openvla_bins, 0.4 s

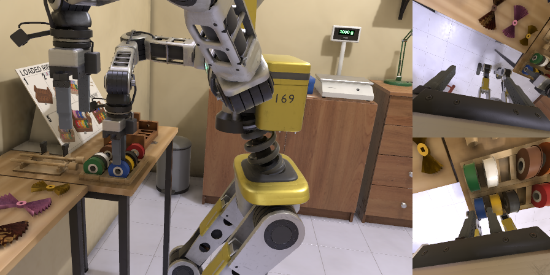R -239 56 1018, -6 95 31, 13 -30 94, 26. L -243 -46 692, -6 95 31, -4 -32 95, 110. Base. Camera 458, 6 -95 -31

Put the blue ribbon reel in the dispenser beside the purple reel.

128 136 131 128 128 128 59 128 128 128 128 128 128 255 128 128 128
